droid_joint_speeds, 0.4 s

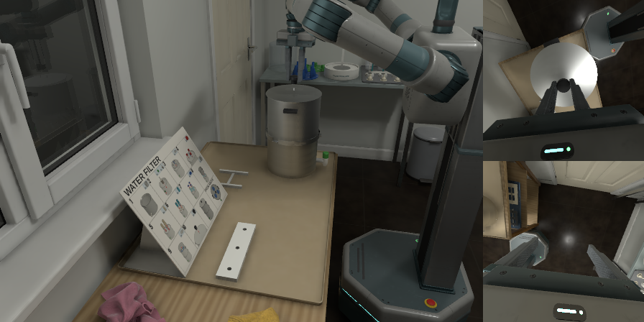R joints 130 65 -108 98 -71 106 -147, 526 -470 404, 0 0 -100, 0 -100 0, 128. L joints 120 27 -99 104 -63 88 154, 537 83 378, 0 0 -100, -98 19 0, 32. Torso joints 704. Base. Camera 363 1464 790, 24 -84 -48, -97 -25 -3

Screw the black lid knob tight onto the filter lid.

[0.00, 0.00, 0.00, 0.00, 0.00, 0.00, 0.00, 0.00, 0.00, 0.00, 0.00, 0.01, 0.00, 0.00, 0.00, 0.85, 0.000, 0.000, 0.000, 0.000]
